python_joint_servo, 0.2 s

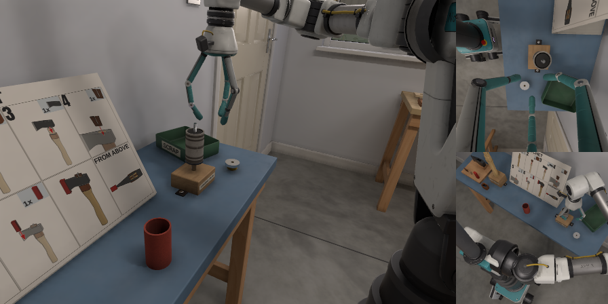R joints 94 63 -79 115 -88 98 -92, 452 -238 176, 0 0 -100, 80 -59 0, 58, tips 0 -35 199, 31 17 200, -30 18 199. Torso joints 255. Camera 246 391 392, 23 -87 -43, -95 -29 8
arm.servo_j([1.643, 1.101, -1.379, 2.005, -1.534, 1.715, -1.601])
arm.gripper.move(0.058)
arm.move_thumb(0.000, -0.035, 0.199)
arm.move_index(0.031, 0.017, 0.200)
arm.move_middle(-0.030, 0.018, 0.199)
torso.move(0.255)

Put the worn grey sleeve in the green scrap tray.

arm.servo_j([1.676, 0.970, -1.367, 1.927, -1.517, 1.753, -1.546])
arm.move_index(0.031, 0.018, 0.200)
arm.move_middle(-0.031, 0.018, 0.199)
